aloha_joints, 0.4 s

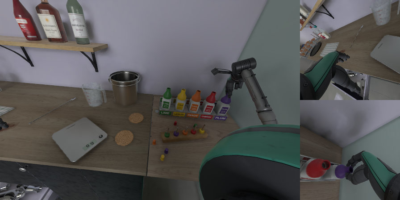R joints -9 60 57 92 23 -94 19, 278 -759 182, -20 -16 -97, 45 -89 6, 17, tips 14 31 124, 24 63 125, 6 62 125, -10 43 56, -22 42 51. L joints 47 21 -15 104 22 -102 19, 571 207 154, 0 0 -100, -100 0 0, 96, tips 15 12 123, 21 -106 124, 4 -106 125, -13 -107 122, -28 -104 102. Torso joints 261. Base. Head -36 29. Camera 121 -53 474, 66 -51 -56, -58 -81 6
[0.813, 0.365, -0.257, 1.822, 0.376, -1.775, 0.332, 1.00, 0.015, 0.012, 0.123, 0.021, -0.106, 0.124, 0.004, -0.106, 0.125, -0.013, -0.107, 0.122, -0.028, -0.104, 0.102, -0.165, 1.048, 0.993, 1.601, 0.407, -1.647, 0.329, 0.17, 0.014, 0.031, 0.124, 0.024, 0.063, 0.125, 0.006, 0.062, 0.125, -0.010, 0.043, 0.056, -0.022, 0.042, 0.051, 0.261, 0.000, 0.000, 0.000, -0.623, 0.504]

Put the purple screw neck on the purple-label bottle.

[0.809, 0.365, -0.258, 1.822, 0.375, -1.773, 0.332, 1.00, 0.015, 0.012, 0.123, 0.021, -0.106, 0.124, 0.004, -0.106, 0.125, -0.013, -0.107, 0.122, -0.028, -0.104, 0.102, -0.128, 1.140, 0.858, 1.518, 0.343, -1.752, 0.606, 0.02, 0.019, 0.051, 0.118, 0.022, 0.052, 0.121, 0.006, 0.054, 0.121, -0.010, 0.043, 0.056, -0.021, 0.041, 0.051, 0.262, 0.000, 0.000, 0.000, -0.622, 0.504]
